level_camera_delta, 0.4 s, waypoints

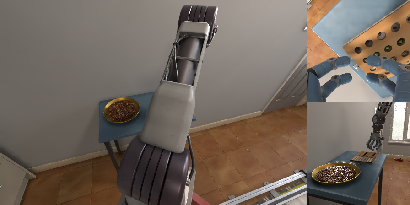R 222 658 722, 6 98 19, -96 0 29, 28, tips 18 -22 130, 18 21 130, -18 22 130, -18 -22 131. Head -69 42. Camera 707, 0 66 75, 100 0 0

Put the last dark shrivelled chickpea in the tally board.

R500493500500500501534t500483511i500518511m500517511r500483511
